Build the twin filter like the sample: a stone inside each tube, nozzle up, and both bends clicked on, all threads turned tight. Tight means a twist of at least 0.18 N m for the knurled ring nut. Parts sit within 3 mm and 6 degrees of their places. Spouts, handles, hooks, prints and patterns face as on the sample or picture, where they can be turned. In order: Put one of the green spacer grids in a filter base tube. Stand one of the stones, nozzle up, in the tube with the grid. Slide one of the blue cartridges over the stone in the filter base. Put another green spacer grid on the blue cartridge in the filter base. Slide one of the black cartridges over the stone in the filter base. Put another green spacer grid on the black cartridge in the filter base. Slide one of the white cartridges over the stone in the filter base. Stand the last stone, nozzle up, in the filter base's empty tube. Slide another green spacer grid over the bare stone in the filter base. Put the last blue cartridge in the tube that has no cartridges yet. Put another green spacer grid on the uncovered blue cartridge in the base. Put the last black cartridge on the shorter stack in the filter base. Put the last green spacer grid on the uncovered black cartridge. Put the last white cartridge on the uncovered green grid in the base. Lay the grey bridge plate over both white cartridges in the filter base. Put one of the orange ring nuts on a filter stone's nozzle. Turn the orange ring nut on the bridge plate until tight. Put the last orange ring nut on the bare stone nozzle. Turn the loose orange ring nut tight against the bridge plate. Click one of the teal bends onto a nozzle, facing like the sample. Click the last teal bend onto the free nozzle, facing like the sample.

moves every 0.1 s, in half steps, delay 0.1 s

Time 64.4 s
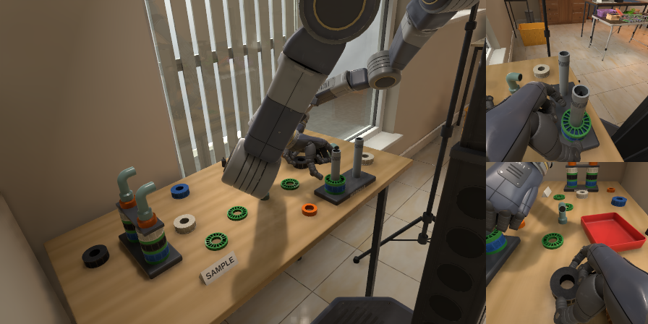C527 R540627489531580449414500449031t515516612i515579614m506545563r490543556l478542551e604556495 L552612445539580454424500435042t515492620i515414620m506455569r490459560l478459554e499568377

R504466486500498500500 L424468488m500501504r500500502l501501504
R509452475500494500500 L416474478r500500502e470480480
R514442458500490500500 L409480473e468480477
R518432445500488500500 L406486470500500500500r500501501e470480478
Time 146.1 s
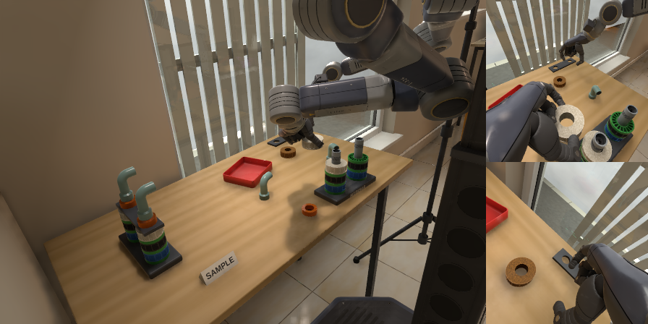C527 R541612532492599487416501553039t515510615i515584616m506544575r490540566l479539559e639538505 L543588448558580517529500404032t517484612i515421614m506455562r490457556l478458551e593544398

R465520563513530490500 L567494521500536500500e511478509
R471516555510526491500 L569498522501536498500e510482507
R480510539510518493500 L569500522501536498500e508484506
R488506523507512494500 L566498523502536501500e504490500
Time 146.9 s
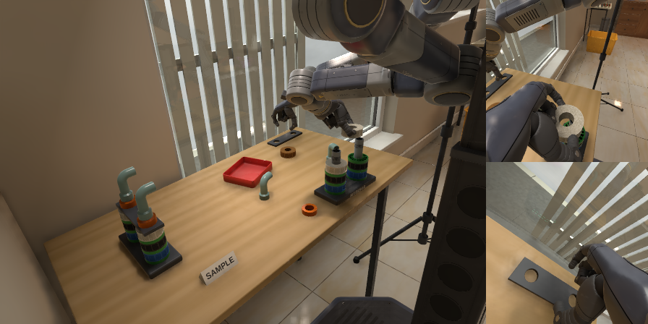C527 R532618551500600500434500575039t515510615i515584616m506544575r490540566l479539559e620542507 L572587457558580485475500403031t516484611i515421614m506455562r490457556l478458551e596540398

L518512504501508498500e488524488
L505510498e490520489
Le492512492
L501500498
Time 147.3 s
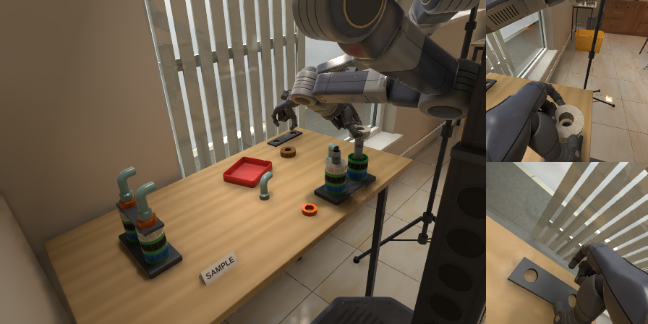C527 R532618551500600500434500575039t515510615i515584616m506544575r490540566l479539559e621542507 L577590458557580480467500406031t516484611i515421614m506455562r490457556l478458551e594545395

hold
hold
R501512498 L499500497
R501528498 L499502497t500489498i501511497
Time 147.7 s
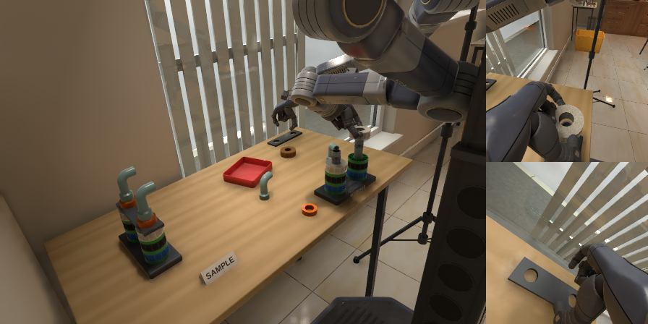C527 R532618551500600500434500575039t515510615i515584616m506544575r490540566l479539559e620542507 L577590458557580480467500405031t516484611i515421614m506455562r490457556l478458551e593545394

R499542497 L500504496e501496507
R499548497 L500508496e504490511
R500536496 L499510497
R502518496t500502497i500496494 L499510497
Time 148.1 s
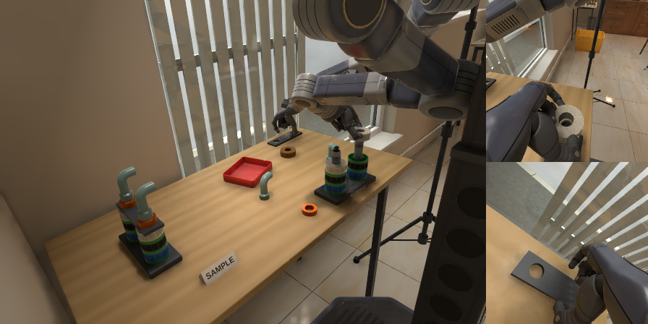C527 R532625551500600500433500575039t515510615i515584616m506544575r490540566l479539559e617545505 L577591458557580480468500405031t516484611i515421614m506455562r490457556l478458551e594544395

R501512498t501512491i501488491 L500508496
R499510497t501508496i501495497 L502506496
Rt500503499i500498501m500500499r500500499
Rt500504501i501496501m500500497r500500497l500500498 L499500497
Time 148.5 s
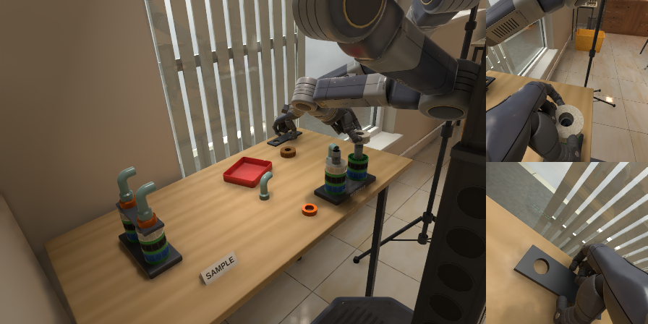C527 R532631551500600500433500575028t516517609i516576609m506544575r490540566l479539559e616547504 L577593458557580480468500405031t516484611i515421614m506455562r490457556l478458551e594545395

R501500498t500509499i501489498l501500497
Ri501490497m500500497r500500497
Rt501509498m500500497r500500497l501501497
Ri501491497m500500497
Rm500500497r500500497l500500498
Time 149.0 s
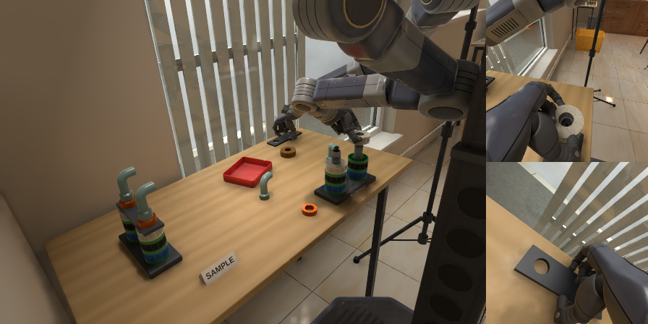C527 R532631551500600500433500575027t515518610i516575611m506544571r490540562l479539556e616547504 L577593458557580480468500405031t516484611i515421614m506455562r490457556l478458551e593545395

Rm500500497r500501497l500500498
hold
Rm500500497r500501498l500501498
hold
Rm500500497r500501498l500501498
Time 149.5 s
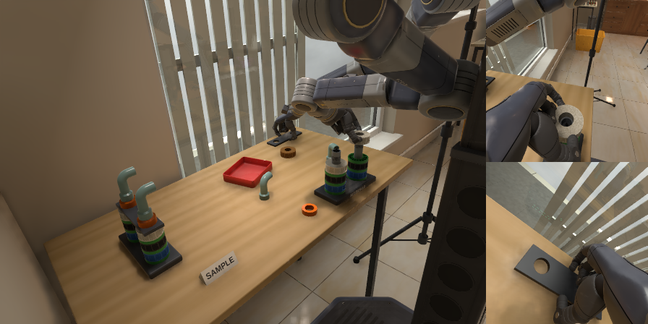C527 R532631551500600500433500575027t516518610i516575610m506544566r490541558l479540553e616547504 L577593458557580480468500405031t516484611i515421614m506455562r490457556l478458551e594545395

hold
hold
Rm500501499r499501499l500501500
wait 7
R501494498t500504499i501495498
R501488498t501500500i500499500
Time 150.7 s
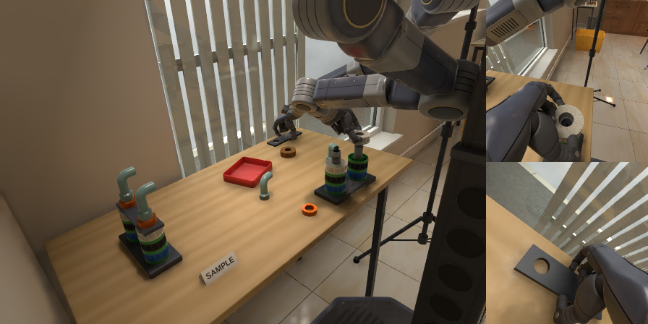C527 R532631551500600500434500575027t516518610i516575610m506545563r489542556l478542551e616547504 L577593458557580480468500405031t516484611i515421614m506455562r490457556l478458551e594545395

Rt500499503i500501503
R499494497t499499505i499503506
R499492497t499498507i500503507
R499486497t499498505
